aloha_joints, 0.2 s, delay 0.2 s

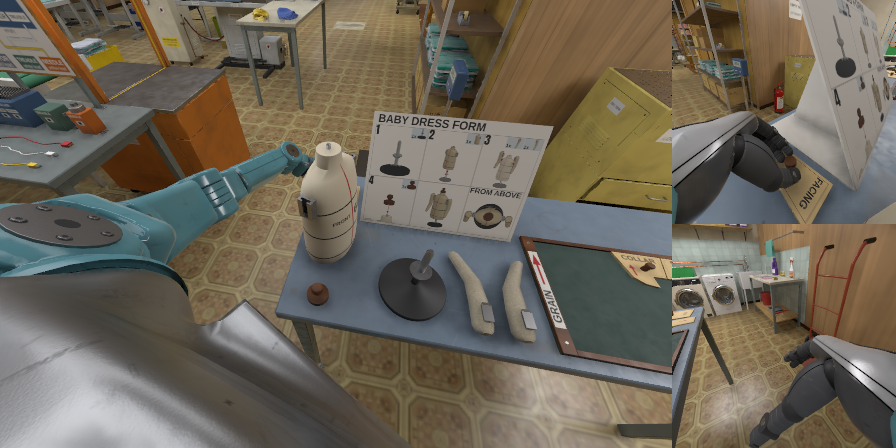R joints -23 0 -18 144 120 97 -58, 294 -311 89, 64 -18 -75, -33 -94 -6, 96, tips 15 -12 123, 21 106 124, 4 106 125. L joints 47 42 -37 45 110 -49 -21, 599 360 27, 2 -66 -75, -100 -3 0, 19, tips 15 -30 124, 21 -64 125, 4 -64 125. Torso joints 314. Base. Head 38 50. Camera 127 47 564, 50 39 -77, 61 -79 0
[0.828, 0.737, -0.654, 0.782, 1.913, -0.855, -0.363, 0.20, 0.015, -0.030, 0.124, 0.021, -0.064, 0.125, 0.004, -0.064, 0.125, -0.400, 0.006, -0.319, 2.518, 2.103, 1.701, -1.016, 1.00, 0.015, -0.012, 0.123, 0.021, 0.106, 0.124, 0.004, 0.106, 0.125, 0.314, 0.000, 0.000, 0.000, 0.657, 0.880]

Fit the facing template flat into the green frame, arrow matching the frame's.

[0.828, 0.738, -0.655, 0.784, 1.912, -0.853, -0.360, 0.11, 0.015, -0.031, 0.124, 0.021, -0.061, 0.126, 0.004, -0.056, 0.125, -0.400, 0.006, -0.319, 2.517, 2.103, 1.701, -1.016, 1.00, 0.015, -0.012, 0.123, 0.021, 0.106, 0.124, 0.004, 0.106, 0.125, 0.314, 0.000, 0.000, 0.000, 0.657, 0.880]
